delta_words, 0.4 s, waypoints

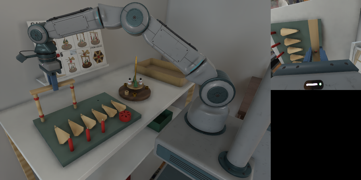R -346 330 616, -1 100 1, -72 -1 70, 23. Base. Camera 504, 2 48 88, 100 -4 0

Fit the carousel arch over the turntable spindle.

R up 11 close 23 B500500500
